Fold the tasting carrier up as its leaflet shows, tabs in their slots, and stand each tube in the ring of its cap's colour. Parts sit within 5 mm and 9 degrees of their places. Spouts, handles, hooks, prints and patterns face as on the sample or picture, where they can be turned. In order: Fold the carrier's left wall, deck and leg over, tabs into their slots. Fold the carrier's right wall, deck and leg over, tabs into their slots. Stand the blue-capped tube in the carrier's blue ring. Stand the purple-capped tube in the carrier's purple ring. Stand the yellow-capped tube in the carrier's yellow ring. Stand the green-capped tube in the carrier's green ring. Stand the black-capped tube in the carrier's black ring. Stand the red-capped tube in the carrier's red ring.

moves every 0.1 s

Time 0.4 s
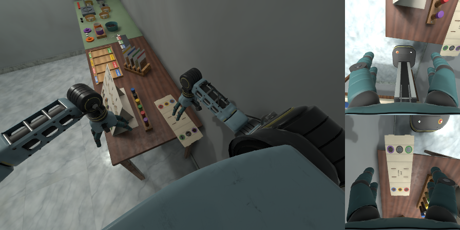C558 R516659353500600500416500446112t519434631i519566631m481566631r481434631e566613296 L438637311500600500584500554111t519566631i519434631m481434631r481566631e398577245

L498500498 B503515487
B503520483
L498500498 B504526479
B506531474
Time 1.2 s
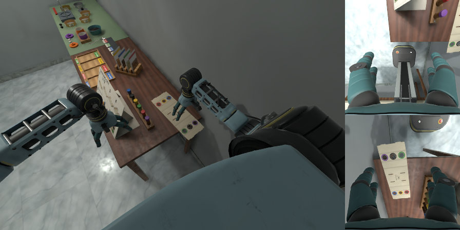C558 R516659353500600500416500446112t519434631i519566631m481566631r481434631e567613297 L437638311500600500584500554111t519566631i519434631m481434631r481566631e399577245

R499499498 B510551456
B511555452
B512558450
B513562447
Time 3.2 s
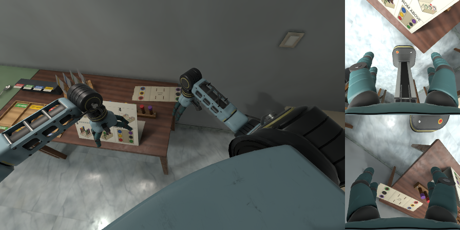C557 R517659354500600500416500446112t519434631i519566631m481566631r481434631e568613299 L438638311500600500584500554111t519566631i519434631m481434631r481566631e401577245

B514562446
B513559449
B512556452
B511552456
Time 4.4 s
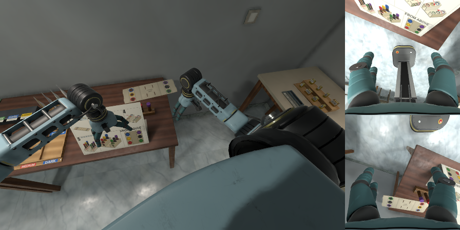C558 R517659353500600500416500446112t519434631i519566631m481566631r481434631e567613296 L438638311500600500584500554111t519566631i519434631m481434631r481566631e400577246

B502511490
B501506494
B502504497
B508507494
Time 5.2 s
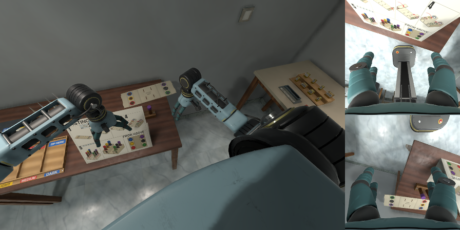C557 R515659354500600500416500446112t519434631i519566631m481566631r481434631e566613296 L437637311500600500584500554111t519566631i519434631m481434631r481566631e399577244

B548536466
B552538463
B554540461
B554540461
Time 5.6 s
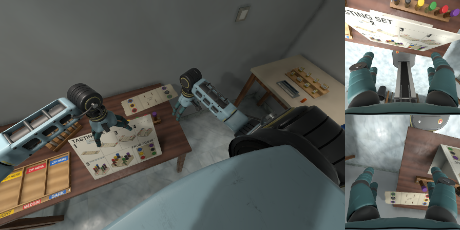C558 R517659354500600500416500446112t519434631i519566631m481566631r481434631e568613296 L438638311500600500584500554111t519566631i519434631m481434631r481566631e401577243

B553539463
B550536465
B545533468
B538528473
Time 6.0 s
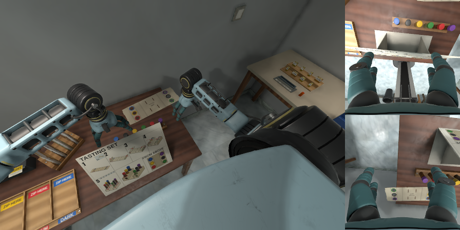C558 R517659353500600500416500446112t519434631i519566631m481566631r481434631e569613295 L438638311500600500584500554111t519566631i519434631m481434631r481566631e402577243

B530523478
B521516484
B512509491
B506503498
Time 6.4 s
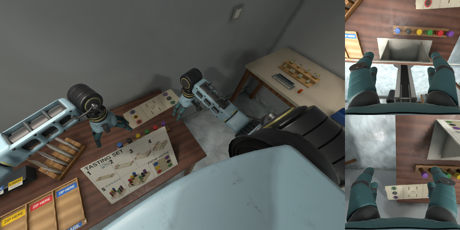C558 R517658353500600500416500446112t519434631i519566631m481566631r481434631e568613294 L439638310500600500584500554111t519566631i519434631m481434631r481566631e400577245

B509500500
B518499500
B529499500
B538498500
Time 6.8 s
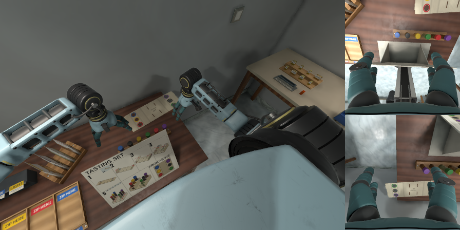C557 R516658355500600500416500446112t519434631i519566631m481566631r481434631e565613296 L437637312500600500584500554111t519566631i519434631m481434631r481566631e397577246

B545498500
B549498500
B550498500
B550497500
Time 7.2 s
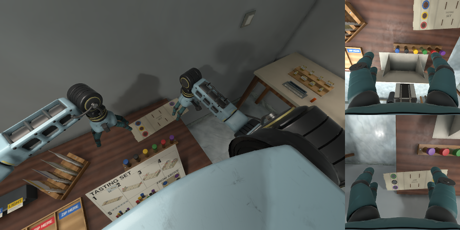C558 R517659353500600500416500446112t519434631i519566631m481566631r481434631e568613293 L438638311500600500584500554111t519566631i519434631m481434631r481566631e400577243

B547497500
B542498500
B534499499
B525499499
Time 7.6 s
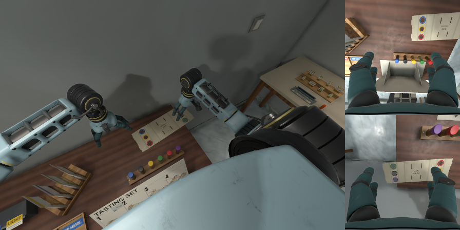C558 R517659353500600499416500446112t519434631i519566631m481566631r481434631e567613294 L438638310500600499584500554111t519566631i519434631m481434631r481566631e398577244

B515499500
hold
hold
hold
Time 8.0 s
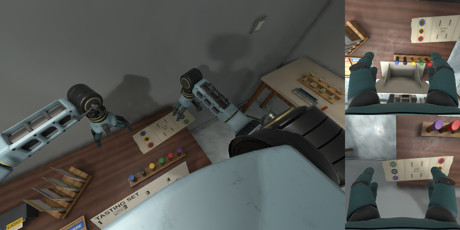C558 R517658353500600500416500446112t519434631i519566631m481566631r481434631e567613295 L438637310500600500584500554111t519566631i519434631m481434631r481566631e398577245

hold
hold
hold
R500502499 L499502499
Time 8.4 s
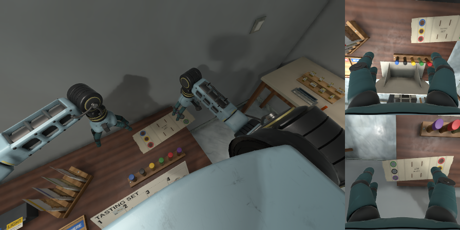C558 R517659353500600500416500446112t519434631i519566631m481566631r481434631e566613295 L438638311500600500584500554111t519566631i519434631m481434631r481566631e398577245

R501507497e500508500 L501507497e500508500
R501513497e499515501 L501514497e500515500
R500521498e498523502 L501522498e501523501
R500527499e498526501 L499528499e501527501
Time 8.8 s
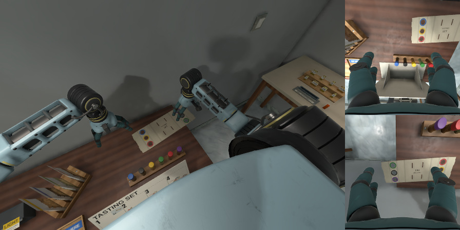C558 R517659353500600500416500446112t519434631i519566631m481566631r481434631e566612296 L438638311500600500584500554111t519566631i519434631m481434631r481566631e398576246

R499533500e498527500 L499532500e502529500
R500529499e499526500 L499529499e501527500
R500526498e499525501 L500526498e501526501
R500524498e499525501 L500524498e500525501
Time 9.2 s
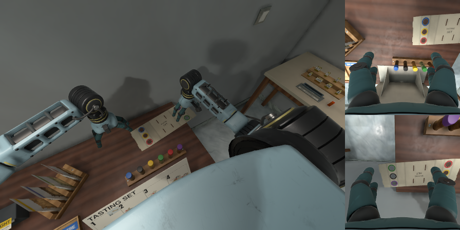C558 R517660353500600500416500446112t519434631i519566631m481566631r481434631e566612295 L438639311500600500584500554111t519566631i519434631m481434631r481566631e398576245

R500525498e499526501 L500525498e501526501
R500525499e499526501 L500525499e501526501
R500525499e499526501 L500526499e501526501
R500524499e499526501 L500525499e500526501
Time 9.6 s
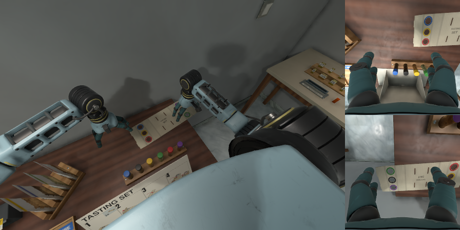C558 R517661353500600500416500446112t519434631i519566631m481566631r481434631e566612295 L438640311500600500584500554111t519566631i519434631m481434631r481566631e398576246

R500525499e499526501 L500525498e500526500
R500525499e499526501 L500525498e500526500
R500525499e499526501 L500525498e501526500
R500524499e499526501 L500525499e501526501
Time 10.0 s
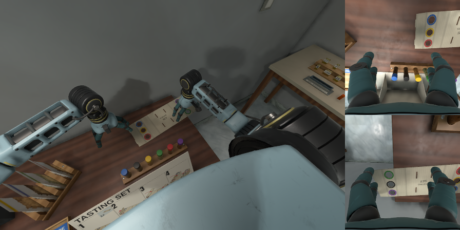C558 R517660353500600500416500446112t519434631i519566631m481566631r481434631e566612295 L438639311500600500584500554111t519566631i519434631m481434631r481566631e398576246

R500522499e499526502 L500522499e500525501
R499517499e499524502 L500518499e500523501
R500511499e499517502 Le500515501
R500504498
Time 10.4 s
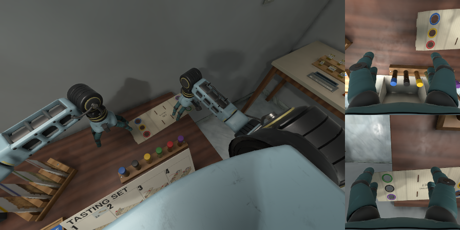C558 R517658353500600500416500446112t519434631i519566631m481566631r481434631e566613295 L438637311500600500584500554111t519566631i519434631m481434631r481566631e398576246

hold
L500501498
R500500499
hold
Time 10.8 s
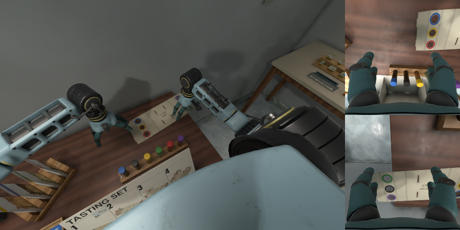C558 R517658353500600500416500446112t519434631i519566631m481566631r481434631e566613296 L438637311500600500584500554111t519566631i519434631m481434631r481566631e398577246

Rt500501500i500499500m500499500r500501500 Lt500499500i500501500m500501500r500499500
R499499500500498500500t500512500i500488500m500488500r500512500 L501500500500498500500t500488500i500512500m500512500r500488500
R498498501500495500500 L504501502501495499500t500488500i500512500m500512500r500488500
R497497504500489500500t500511499i500489499m500489499r500511499 L507503506501489498500t500489500i500511500m500511500r500489500
